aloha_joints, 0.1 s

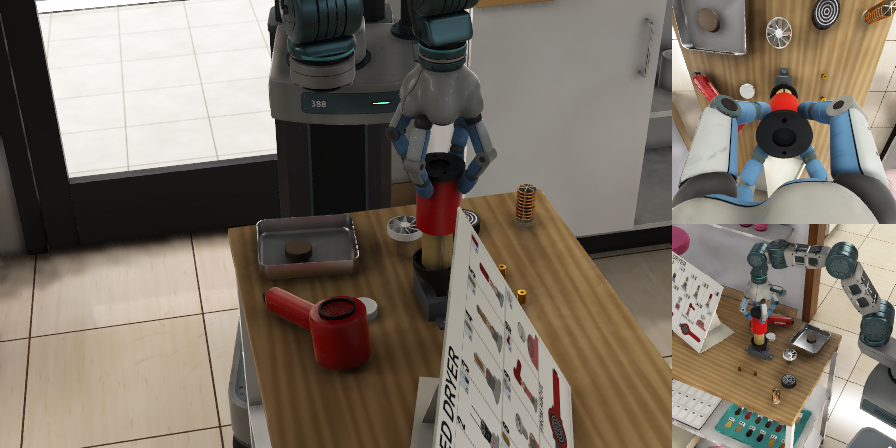R joints 2 -23 28 77 -1 75 -35, 636 160 212, 0 0 -100, 54 84 0, 54, tips 0 -36 157, 37 0 157, 0 37 157, -36 0 157. Torso joints 587. Base. Camera 1844 56 901, -84 -2 -53, -1 100 -3
[0.029, -0.406, 0.490, 1.342, -0.017, 1.308, -0.604, 0.34, 0.000, -0.036, 0.157, 0.037, 0.000, 0.157, 0.000, 0.037, 0.157, -0.036, 0.000, 0.157, 0.587, 0.000, 0.000, 0.000]

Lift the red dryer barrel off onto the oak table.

[0.004, -0.372, 0.475, 1.232, -0.031, 1.436, -0.600, 0.24, 0.000, -0.021, 0.152, 0.013, 0.000, 0.148, 0.000, 0.012, 0.148, -0.014, 0.000, 0.149, 0.587, 0.000, 0.000, 0.000]
